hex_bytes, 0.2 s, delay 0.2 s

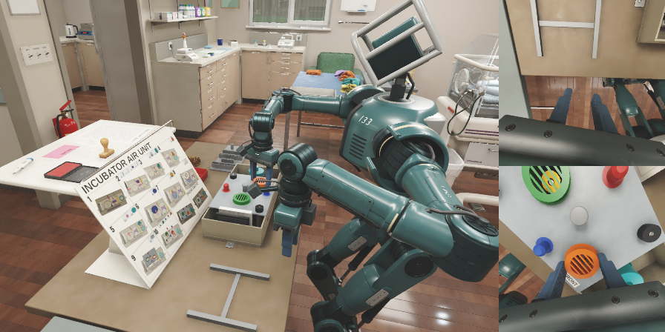R 49 536 958, 1 100 1, -78 0 62, 53. L 99 476 555, 1 100 1, 42 -1 91, 33. Base. Camera 630, 1 45 89, 100 -2 0

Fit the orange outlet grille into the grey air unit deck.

80080081A8008008009CB800800800800800800B25800800800
